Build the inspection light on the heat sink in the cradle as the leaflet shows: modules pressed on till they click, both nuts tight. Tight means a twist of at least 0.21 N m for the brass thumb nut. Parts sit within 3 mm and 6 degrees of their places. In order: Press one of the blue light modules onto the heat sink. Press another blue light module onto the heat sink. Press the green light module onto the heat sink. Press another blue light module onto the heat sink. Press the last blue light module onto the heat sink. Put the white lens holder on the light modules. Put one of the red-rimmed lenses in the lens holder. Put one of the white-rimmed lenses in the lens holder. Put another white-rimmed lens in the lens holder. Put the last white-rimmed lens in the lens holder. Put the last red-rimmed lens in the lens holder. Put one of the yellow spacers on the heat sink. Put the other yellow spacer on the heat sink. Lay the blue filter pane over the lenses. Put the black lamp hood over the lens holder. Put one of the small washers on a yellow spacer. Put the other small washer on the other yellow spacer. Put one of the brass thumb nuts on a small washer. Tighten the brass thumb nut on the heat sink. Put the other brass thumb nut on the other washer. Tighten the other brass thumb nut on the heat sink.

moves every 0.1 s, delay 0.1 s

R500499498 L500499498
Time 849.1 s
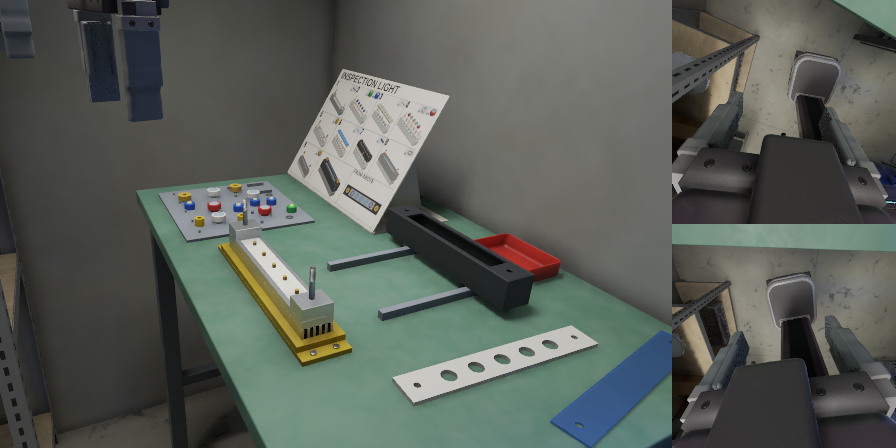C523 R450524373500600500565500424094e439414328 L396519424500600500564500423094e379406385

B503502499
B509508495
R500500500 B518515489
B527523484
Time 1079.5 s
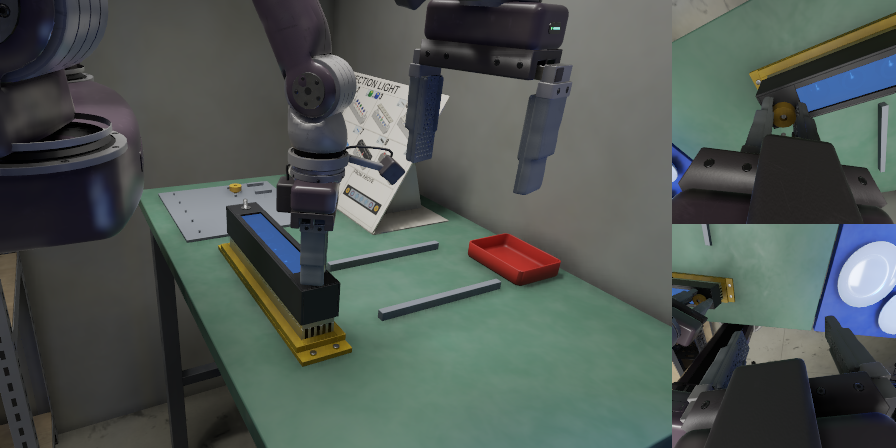C523 R529530356500600500571501429094e474431351 L496580395500600500508500600027e459464409

hold
L499499501500499500510
L499499501500499500507
hold
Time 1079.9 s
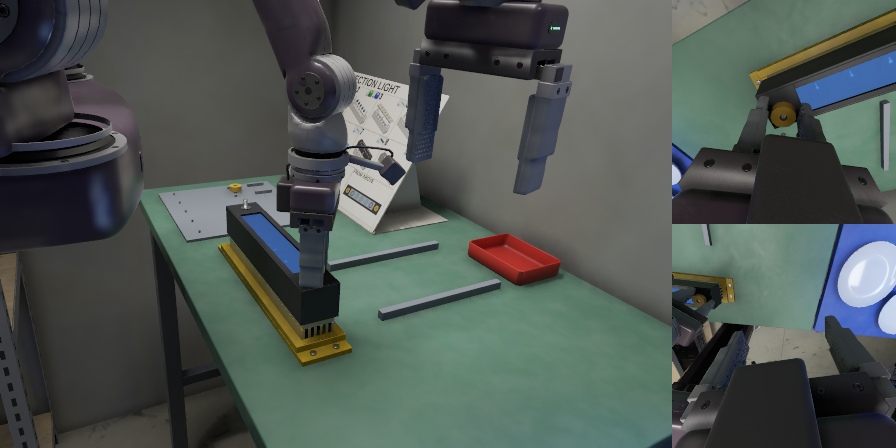C523 R529530356500600500571501429094e474431351 L496580395500600500510500599037e459464409

hold
L498499500500496500500
L498499500500478500500
L498499500500457500500
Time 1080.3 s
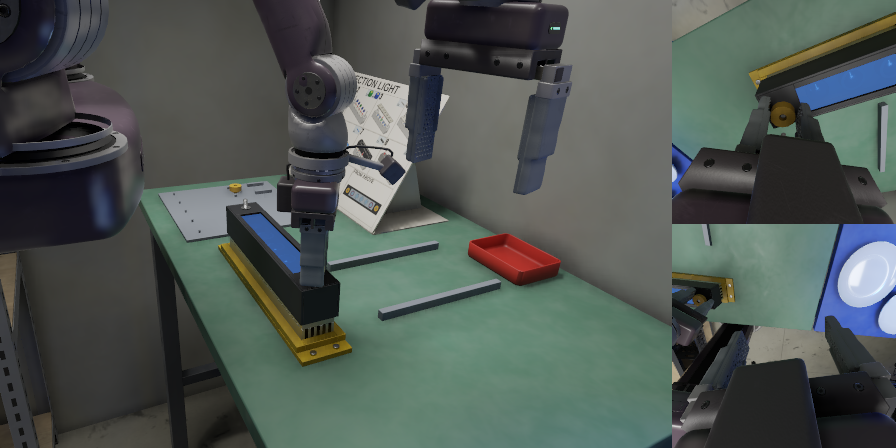C523 R529530356500600500571501429094e474431351 L496580395500600500508500600034e459464409

L499499500500445500500
L499499500500443500500
L499499500500443500500
L498499500500444500500
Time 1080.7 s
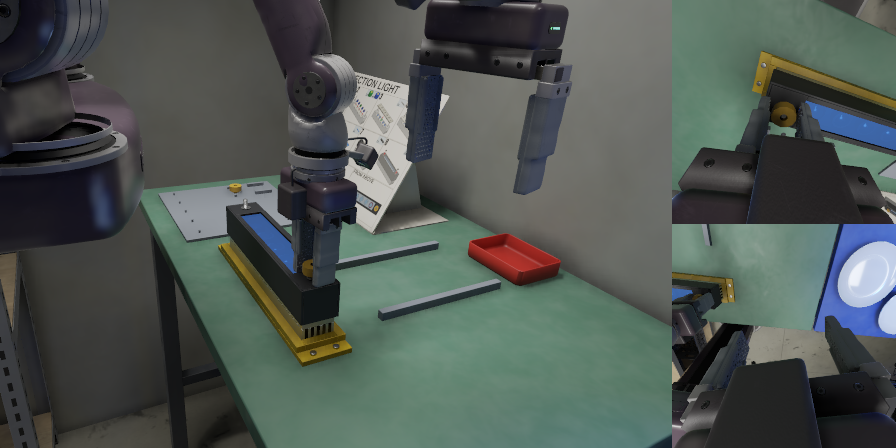C523 R529530356500600500571501429094e474431351 L496580395500600500433500575034e459464409

L498499500501443500500
L499499501501443500500
L499500501500443500500
L499499501500443500500
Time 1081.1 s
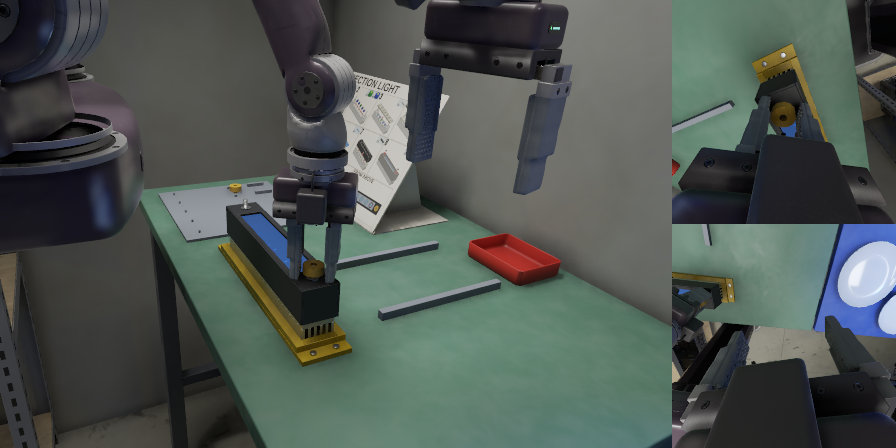C523 R529530356500600500571501429094e474431351 L496580395500600500400500502034e459463409

L499499500500443500500
L499499500500444500500
L498499500500443500500
L498499500500443500500
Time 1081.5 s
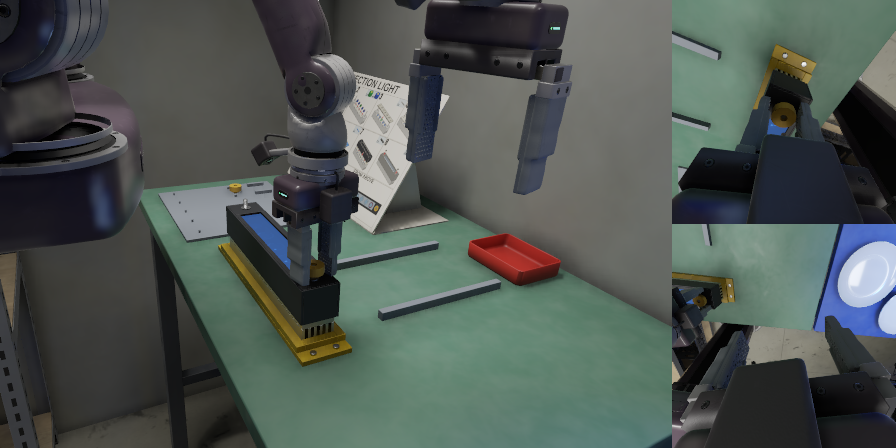C523 R529530356500600500571501429094e474431351 L496580395500600500430500428034e459463409

L499499500500443500500
L499499501500444500500
L499499501500443500500
L499499500500443500500
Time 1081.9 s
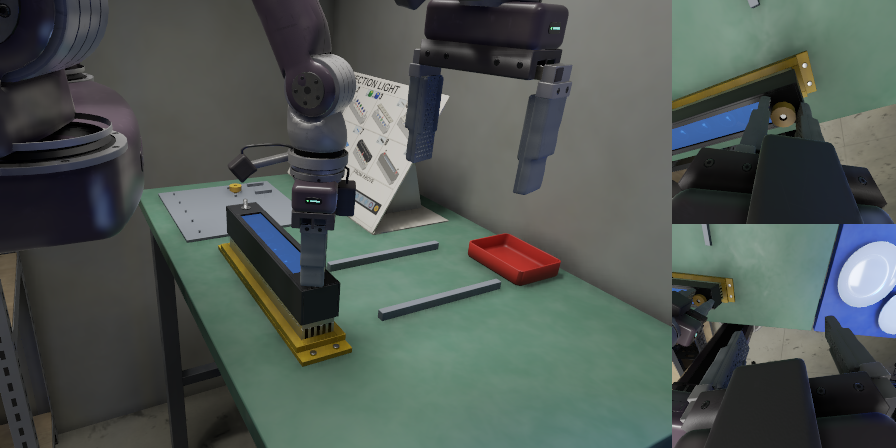C523 R529530356500600500571501429094e474431351 L496580395500600500505500400034e459463409

L499499500500443500500
L498499500500444500500
L498499501500444500500
L499499501500443500500
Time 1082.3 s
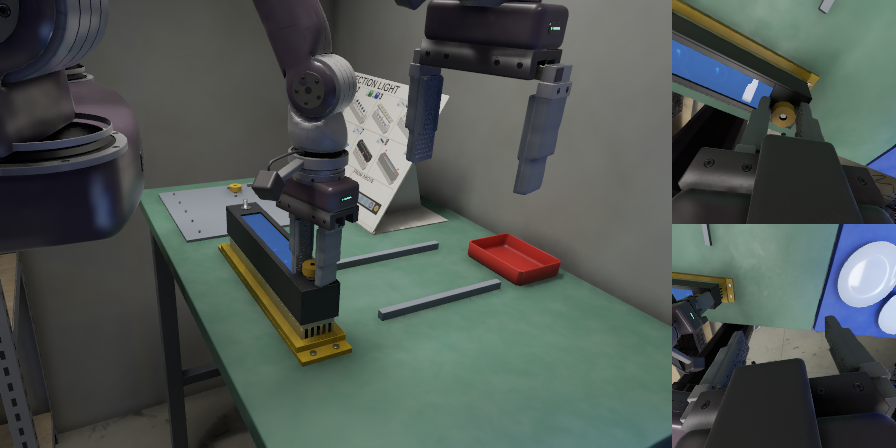C523 R529530356500600500571501429094e474431351 L496580395499600500577501436034e459463409

L499499500500443499500
L499499500500443499500
L498499500500443500500
L499499501500443500500
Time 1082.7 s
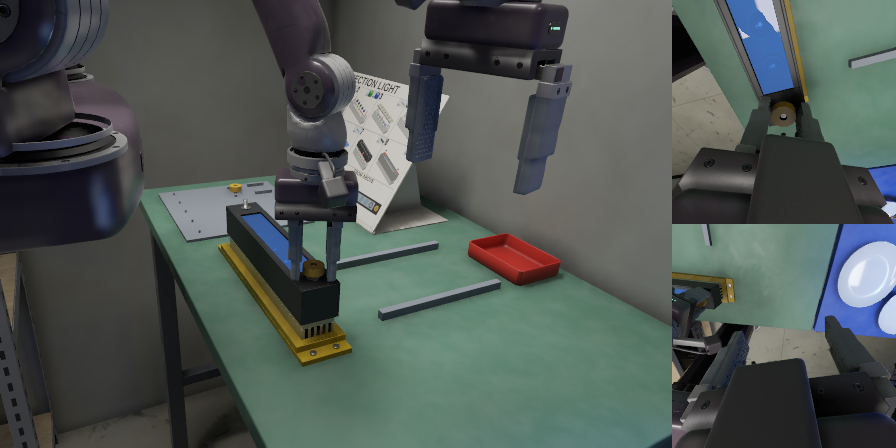C523 R529530356500600500571501429094e474431351 L496579395500600500599500513034e459463409

L499499501500443500500
L499499500500447500500
L498499500500466500500
hold
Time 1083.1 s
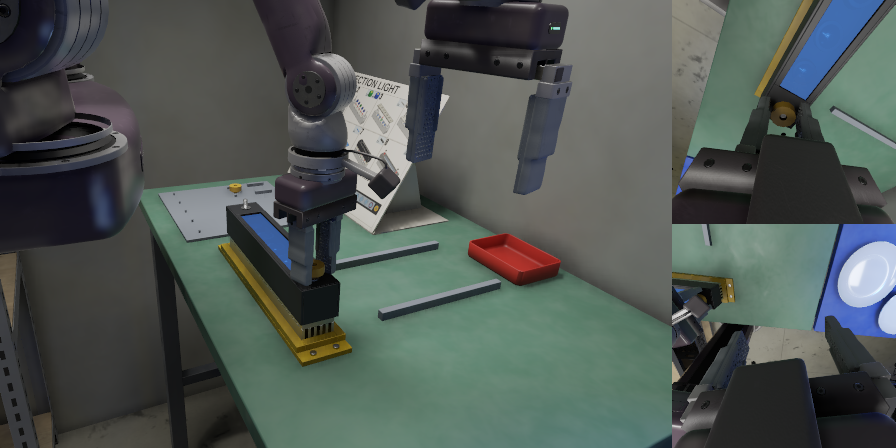C523 R529530356500600500571501429094e474431351 L496579395500600500562500578034e459463409

hold
L499499500500500500466
hold
hold
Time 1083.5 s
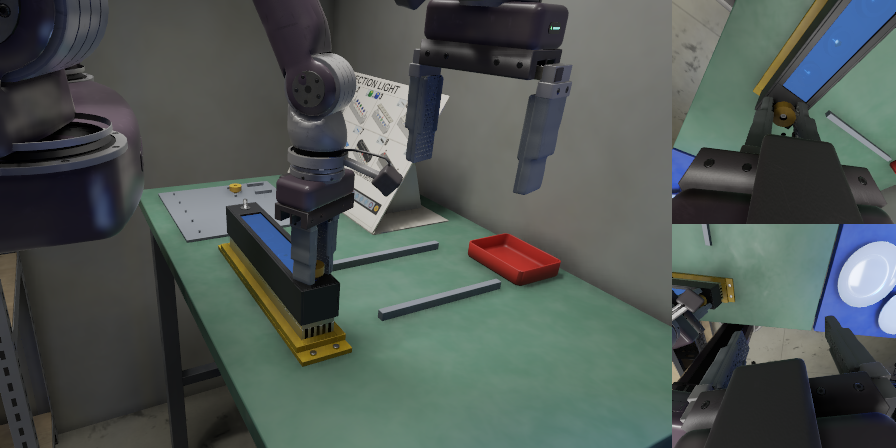C523 R529530356500600500571500429094e474431351 L496579395499600500558500581027e459463409

hold
hold
hold
L499500500500523499500
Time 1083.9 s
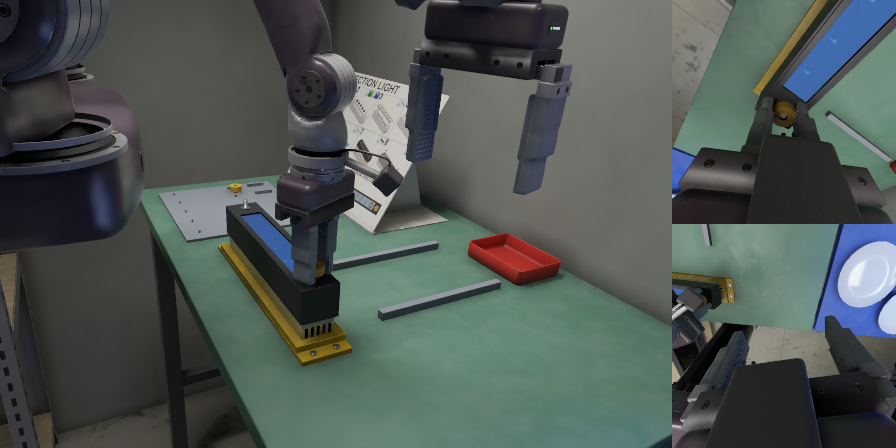C523 R529530356500600500571501429094e474431351 L496579395499600500558501581027e459463409

L499500500500546499500
L499500500500556499500
L499500500500557499500
L499500500500557499500
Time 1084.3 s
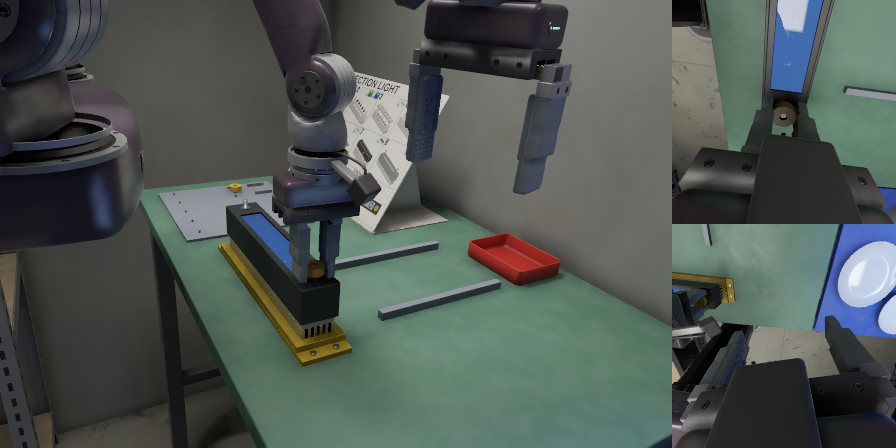C523 R529530356500600500571500429094e474431351 L496579395500600500595500532027e459463409

L499500500500557500500
L499500500499557500500
L499500500499557500500
L499500500500557500500
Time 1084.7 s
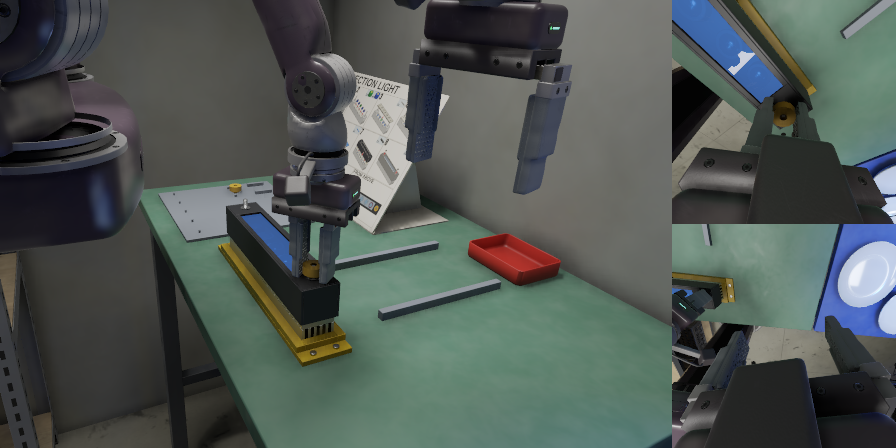C523 R529530356500600500571500429094e474431351 L496580395500600500588500452027e459463409

L499500500500557499500
L499500500499556499500
L499500500499556500500
L499500500500557500500
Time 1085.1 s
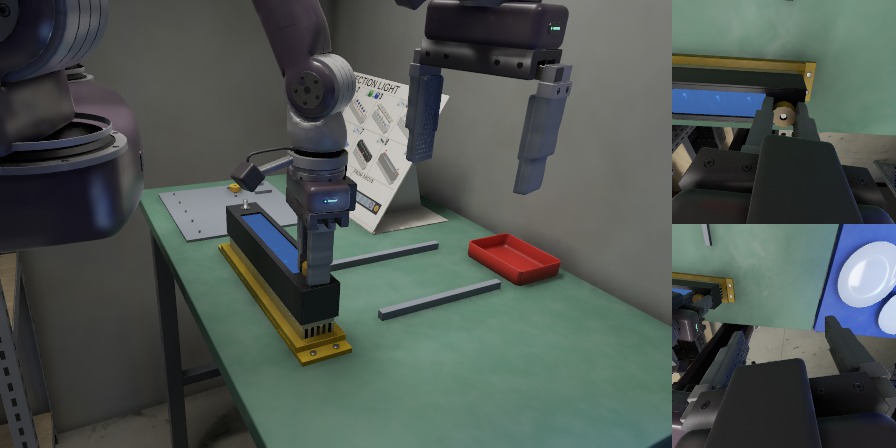C523 R529530356500600500571501429094e474431351 L496580395500600500525500403026e459463409

L499500500500557500500
L499500500499557500500
L499500500499557500500
L499500500499557500500
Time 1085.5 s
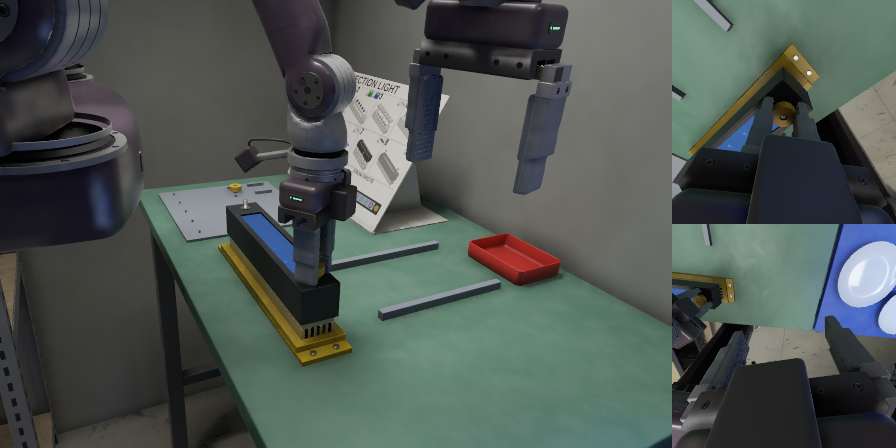C523 R529530356500600500571500429094e474431351 L496580395500600500445500416026e459464409

L499500500499557500500
L499500500499556500500
L499500500500556500500
L499500500500557500500
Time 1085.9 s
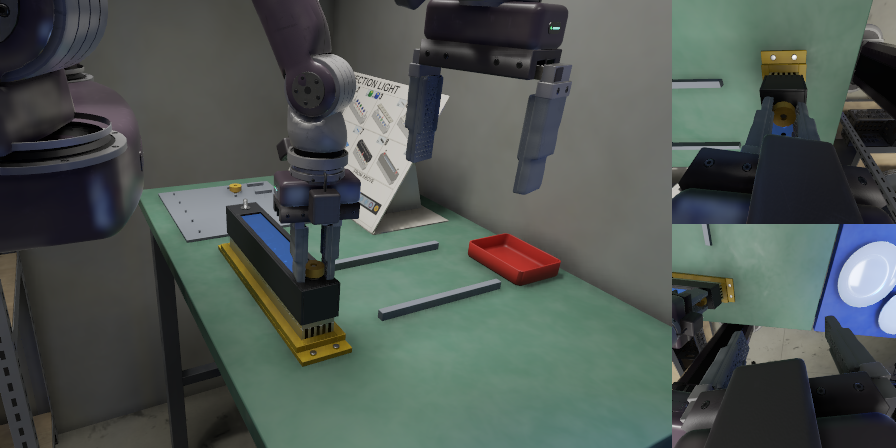C523 R529530356500600500571500429094e474431351 L496580395500600500402500482026e459464409

L499500500500557500500
L499500500500557500500
L499500500500557500500
L499500500499557500500
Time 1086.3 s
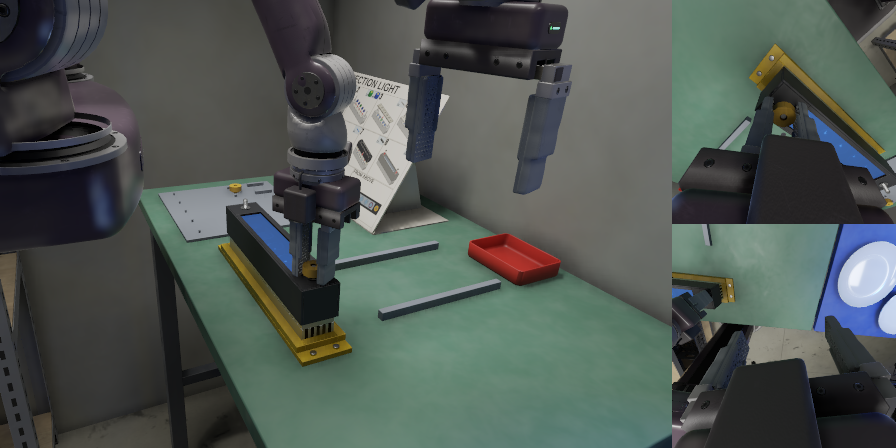C523 R529530356500600500571500429094e474431351 L496580395500600500420500560026e459464409

L499500500499557500500
L499500500499557499500
L499499500499553499500
L499499500500534499500
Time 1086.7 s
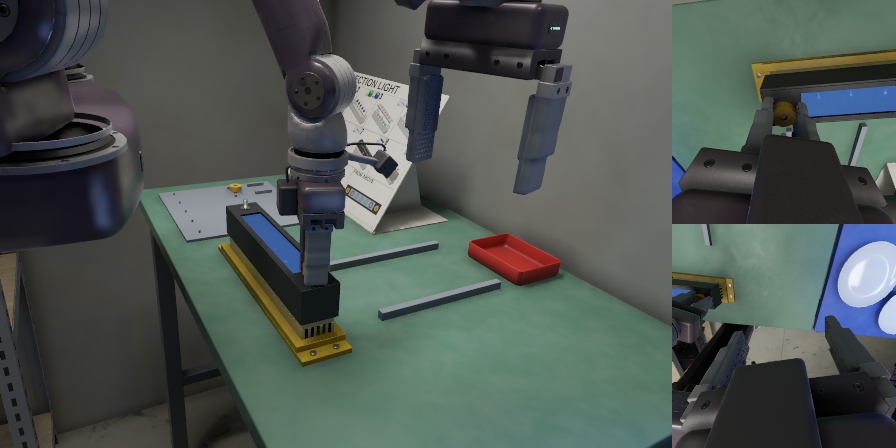C523 R529530356500600500571501429094e474431351 L496580395500600500490500599026e459464409

L499499500500513500500
hold
hold
L499499500499500500510
L499499500499500500507
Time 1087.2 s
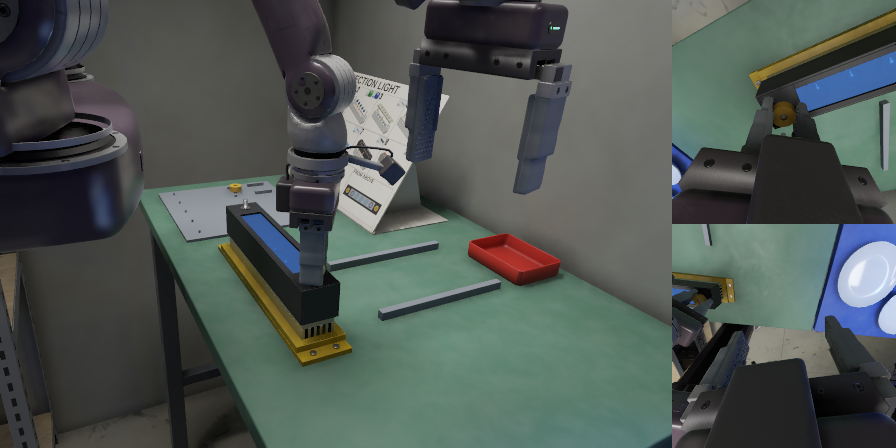C523 R529530356500600500571500429094e474431351 L496580395500600500510500599026e459464409

hold
L498500501
L498500501500496500500
L498499501500477500500
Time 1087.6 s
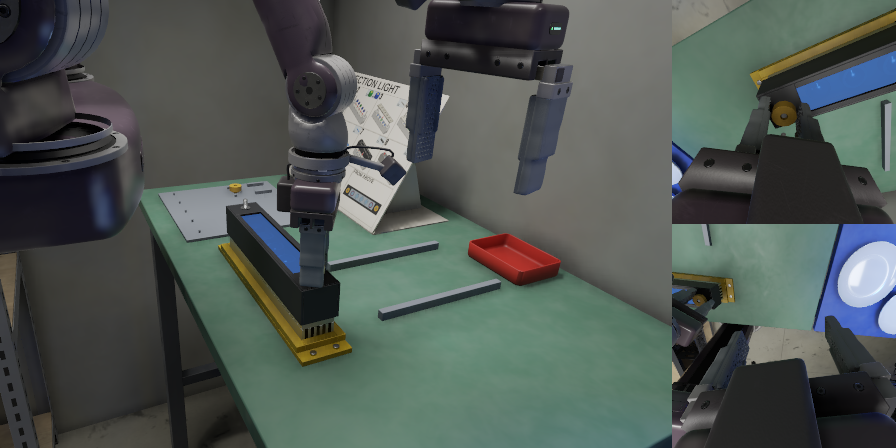C523 R529530356500600500571501429094e474431351 L496580395500600500511500599033e459464409

L499499501500456500500
L499499500501445500500
L499499500501443500500
L498499500500443500500
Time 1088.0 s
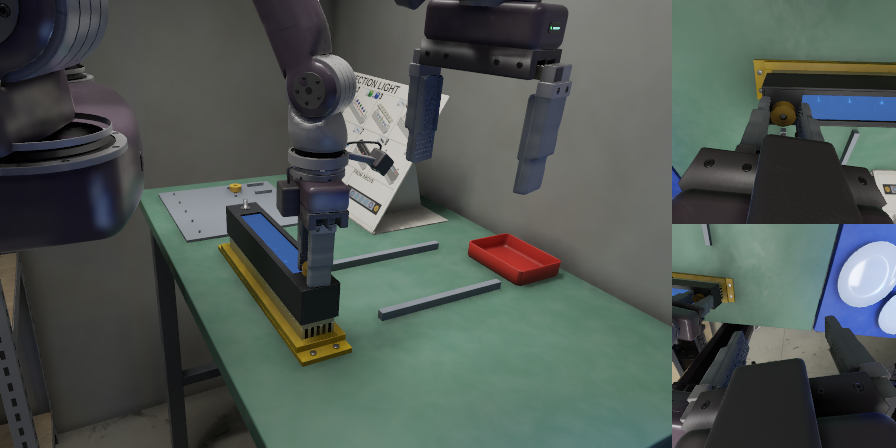C523 R529530356500600500571500429094e474431351 L496580395500600500459500591033e459464409

L498499501500443500500
L499499501500443500500
L499499500500444500500
L499499500500443500500
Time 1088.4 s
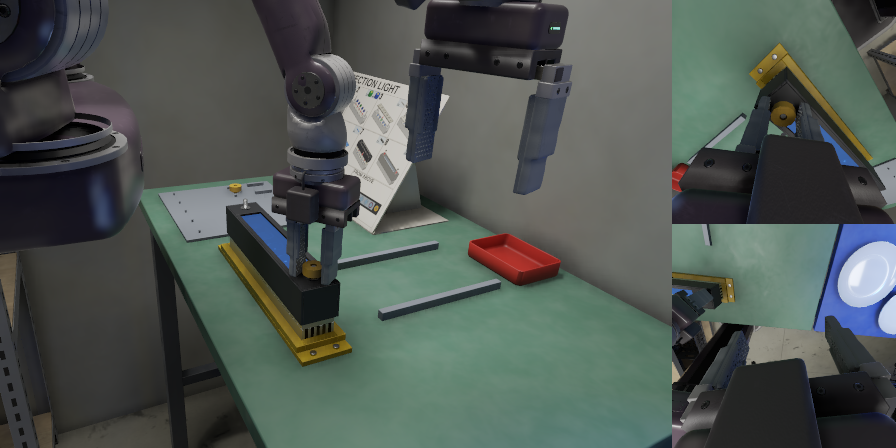C523 R529530356500600500571501429094e474431351 L496580395500600500409500542033e459464409

L498499500500443500500
L499499500500443500500
L499499501500443500500
L499499501500443500500
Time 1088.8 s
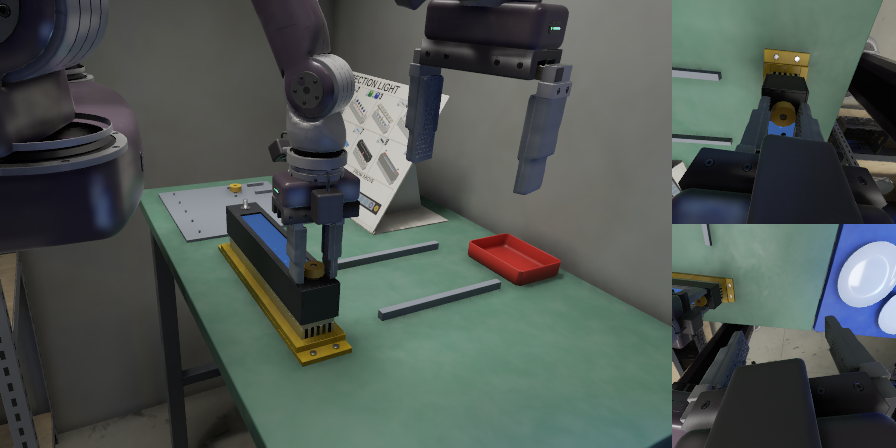C523 R529530356500600500571501429094e474431351 L496580395500600500408500462033e459463409

L498499501500443500500
L498499500500444501500
L499499500500443500500
L499500500500443500500
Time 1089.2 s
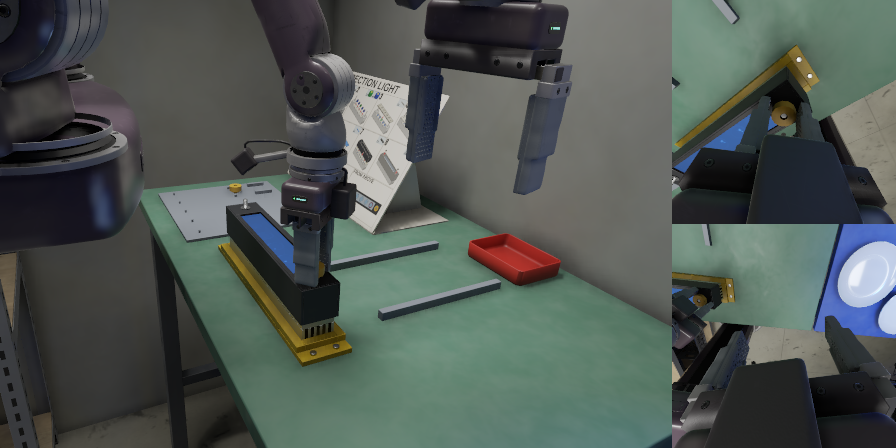C523 R529530356500600500571501429094e474431351 L495580395500600500475500403033e459463409

L499499500500443500500
L499499501500443500500
L499499501500444500500
L498499500500444500500
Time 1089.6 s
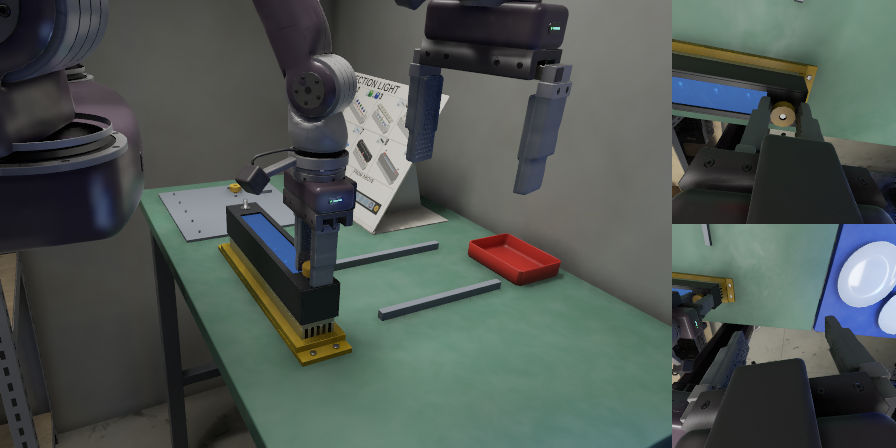C523 R529530356500600500571501429094e474431351 L496580395500600500545501411033e459464409

L498499500500443499500
L499499500500443499500
L499499500500443500500
L499499501500443500500
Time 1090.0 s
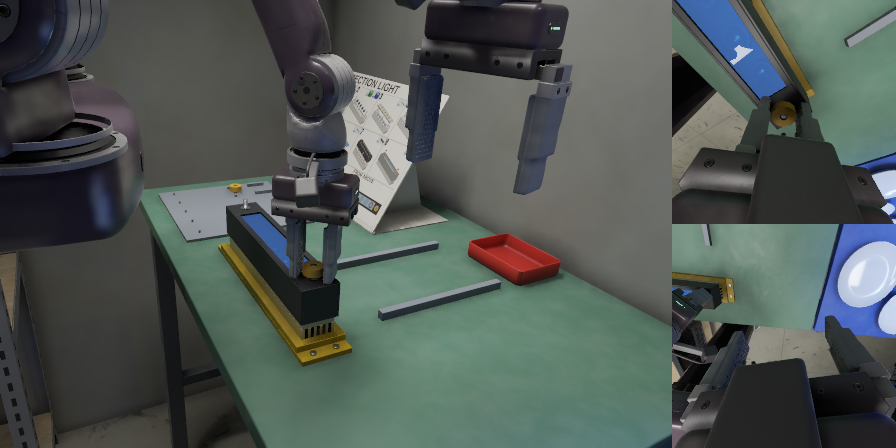C523 R529530356500600500571501429094e474431351 L496580395500600500598500482033e459463409

L499499501500443500500
L498499500500444500500
L498499500500447500500
L499499500500466499500
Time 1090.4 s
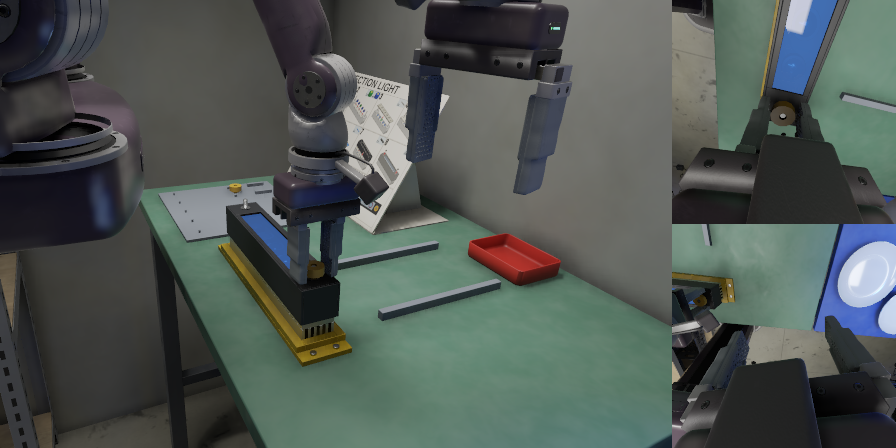C523 R529530356500600500571501429094e474431351 L496580395500600500586500552033e459464409

L499499501500487499500
hold
L499499500500500500467
L499499500
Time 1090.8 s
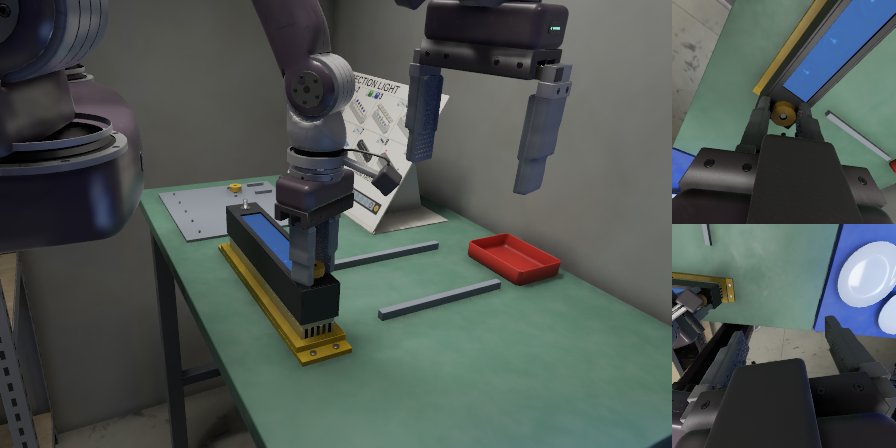C523 R529530356500600500571501429094e474431351 L496579395500600500558500581033e459463409

hold
hold
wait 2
L499500500500523500500
L499500500500546500500
